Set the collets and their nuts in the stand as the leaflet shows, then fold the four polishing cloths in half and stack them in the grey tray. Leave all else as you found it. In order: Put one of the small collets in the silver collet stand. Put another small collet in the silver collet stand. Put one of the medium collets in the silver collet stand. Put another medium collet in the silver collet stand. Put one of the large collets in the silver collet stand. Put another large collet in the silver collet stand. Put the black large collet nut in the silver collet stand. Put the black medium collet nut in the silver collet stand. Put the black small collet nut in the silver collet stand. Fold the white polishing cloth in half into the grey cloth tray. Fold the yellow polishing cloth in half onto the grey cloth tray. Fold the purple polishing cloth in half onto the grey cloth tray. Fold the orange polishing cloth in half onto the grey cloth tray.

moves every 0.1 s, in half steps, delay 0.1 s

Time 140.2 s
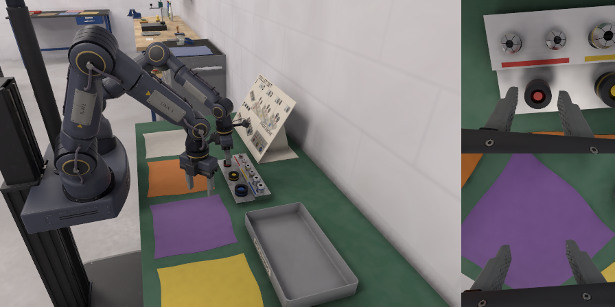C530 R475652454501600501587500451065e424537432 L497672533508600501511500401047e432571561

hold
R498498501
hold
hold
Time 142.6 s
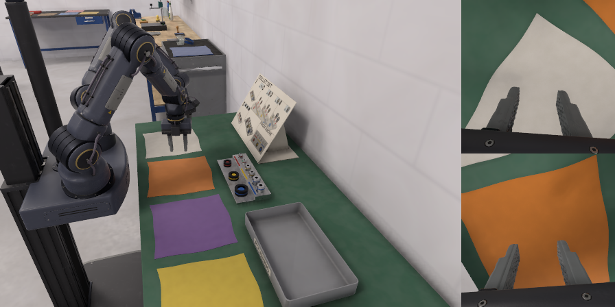C530 R447659530500600500600500506045e433545476 L446664584503600499428501430044e389551597

R469514582500482500500 L442498561502534503500
R470524576502484499500 L442504558502532503500
R474538574502486499500 L443516560501532502500
R477546567500488500500 L449530557503530501500
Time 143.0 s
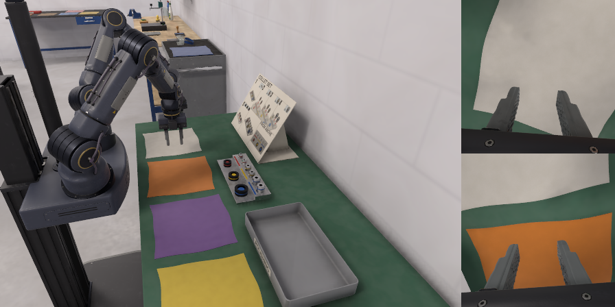C530 R440663548500600499598500519045e432552490 L433664597501600500414500449044e378549600

R480550561501490502500 L454542551501526502500
R483546551503492501500 L463546543500522500500
R488534536 L473536532502516499500
R492522524502496499500 L480524520502510499500
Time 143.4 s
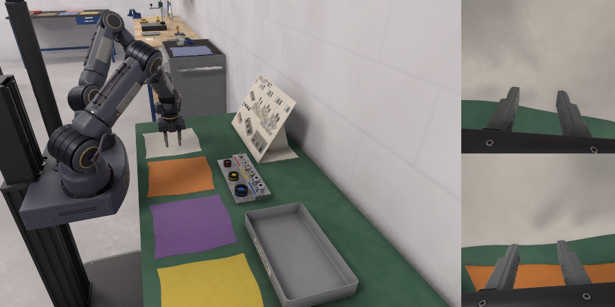C530 R435674562500600499596500527045e431564504 L423674609500600500405500469044e374554606

R496510512 L489512509500506500500
hold
R499498498
hold
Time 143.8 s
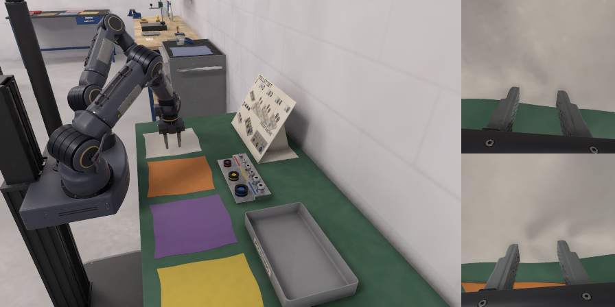C530 R435676565500600500596500528045e431566506 L421676612501600500404500472044e373555608

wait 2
R500498496 L500498496
R501498494
L500496496
hold
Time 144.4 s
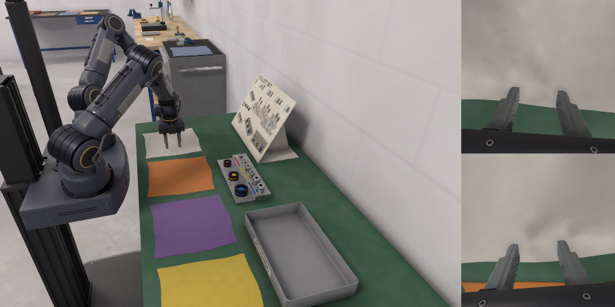C530 R435676565500600500596500528045e431566506 L421676611501600500404500472044e373555607

hold
hold
R497502499 L498504497
R497508499 L498508497
R497514499 L499514498
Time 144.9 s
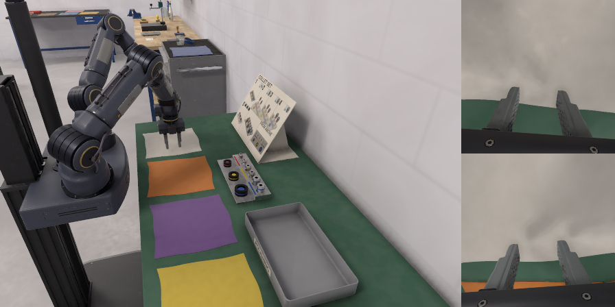C530 R435677565500600500596500528045e431566506 L421677611500600500404500472044e374556608

R496516500 L499516498
R497516502 L499516498501500502500
R497514502 L496514498e506514510
R497510499 L497510499
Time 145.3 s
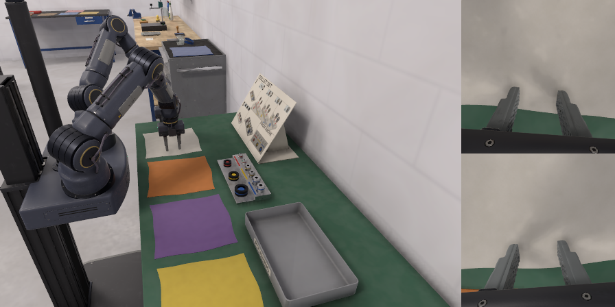C530 R434680565500600500596500528045e431568507 L421680611500600500404500472044e376557609

R497506499 L498506497
hold
L499500498
hold
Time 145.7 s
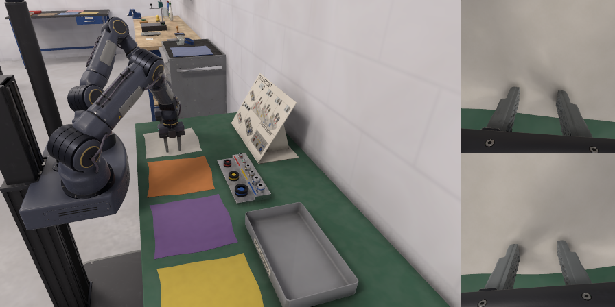C530 R434681566500600500596500528045e431569508 L421682611500600500404500472044e376559610

L499498498
R498500497
R498502497 L501500497
R499504498 L499502498
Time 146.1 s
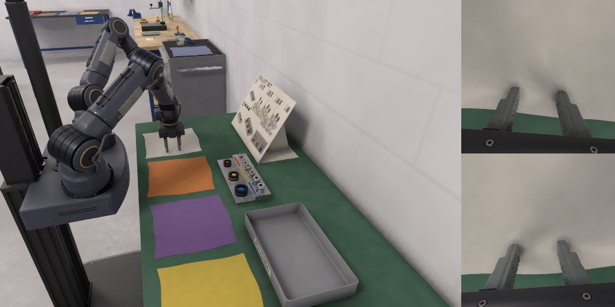C530 R434682566500600500596500528045e431569508 L421682611500600500404500472044e376559610

R499504498 L499504498
R499506498
L499504498
hold
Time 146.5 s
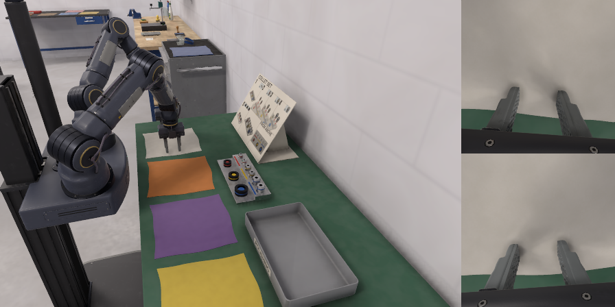C530 R434682566500600500596500528045e431570509 L421682611500600500404500472043e376559610

hold
R499504498
hold
L498502497
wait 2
R499504498502500499490 L499502498500500500490
R499502498502500499490 L499502498500500500490
R499504498500500500490 L498504497500500500490
R501504497500500500490
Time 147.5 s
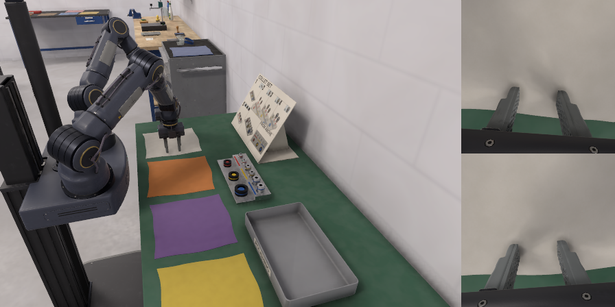C530 R434682566500600500596500528035e431570509 L421682611500600500404500472043e376559610

R501504497500500500490 L499502498500500500490
R501504497502500499490 L499502498500500500490
R501504497500500500490 L499502498500500500490
R501504497500500500490 L496504498500500500490
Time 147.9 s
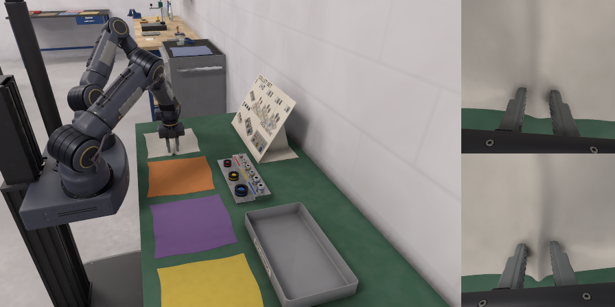C530 R434682566500600500596500528020e431570509 L421682611500600501404500473024e377559610

R501504497500500500491 L496504498500498500490
R499504498502500499491 L496502498500498500491
R498504497500500500495 L498502497498500501492
L498504497
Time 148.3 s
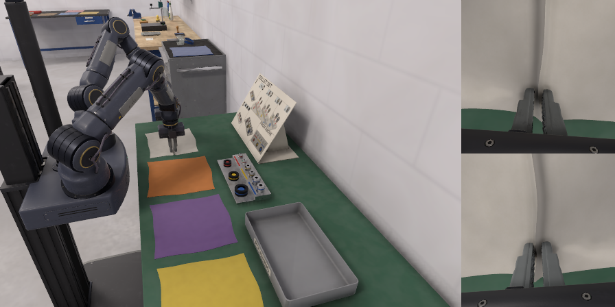C530 R434682566500600500596500528003e431570509 L421682611500600501404500472006e376559610

L498504497500500500495
hold
L496502498
hold
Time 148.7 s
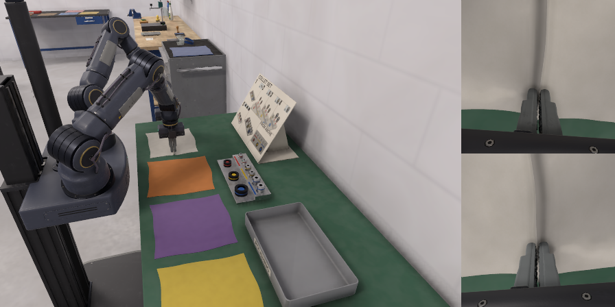C530 R434682566500600500596500528003e431570509 L421682611500600500404500472002e376559610

L496504498
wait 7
L496502498
hold
L496504498
hold
hold
hold
hold
R500506496
hold
R500504496
hold
L496502498
hold
L496504498
hold
hold
hold
hold
R500506496
hold
R500504496
hold
hold
L496502498
hold
L496504498
hold
hold
R500506496
hold
hold
R500504496
hold
hold
hold
L496502498
hold
hold
hold
R500494496 L496492498
R500480496 L496478498
R499460498 L498460497
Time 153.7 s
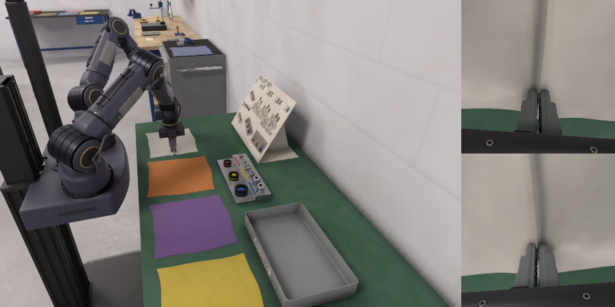C530 R434681566500600500596500528003e431569508 L421680611500600500404500472002e375558609

R498446497 L498446497
R498442497 L499442498
R499442498 L499442498
R499444498 L499444498
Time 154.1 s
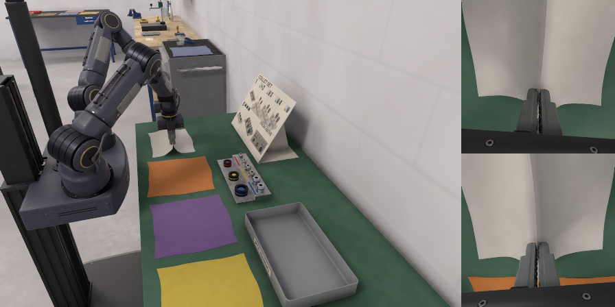C530 R434669566500600500596500528003e430562504 L421669611500600500404500472002e370551604

R501442497 L499442498
R501440497 L499442498
R499442498 L498442497
R499448498 L499448498
